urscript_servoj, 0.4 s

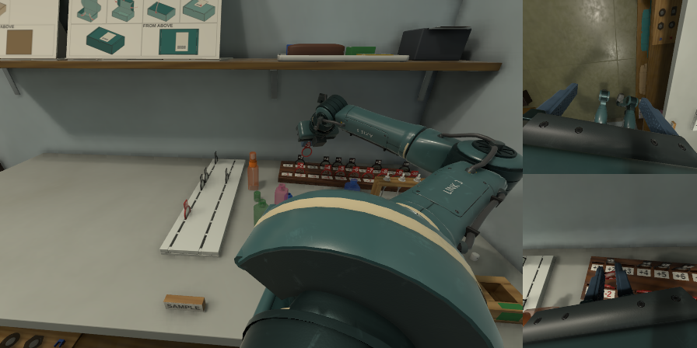R joints 86 127 -81 95 -113 55 33, 200 -794 134, 36 -64 -68, -85 -52 4, 19. L joints 129 25 -114 69 124 -98 39, 520 169 247, 0 0 -100, 0 -100 0, 110. Torso joints 253. Base. Head -67 29. Camera 65 -83 407, 34 -80 -49, -92 -39 0
servoj([1.5095, 2.2145, -1.4108, 1.6608, -1.9726, 0.9667, 0.5771]) # right
rq_move(210) # right
servoj([2.2475, 0.4352, -1.9823, 1.2052, 2.1660, -1.7082, 0.6844]) # left
rq_move(0) # left
set_torso([0.253])
set_base([0.000, 0.000, 0.0000])
set_head([-1.1662, 0.5095])

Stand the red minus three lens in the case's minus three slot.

servoj([1.4931, 2.2404, -1.4764, 1.7102, -2.1059, 1.0313, 0.8848]) # right
rq_move(218) # right
servoj([2.2471, 0.4346, -1.9822, 1.2041, 2.1659, -1.7084, 0.6841]) # left
set_base([0.000, 0.000, 0.0002])
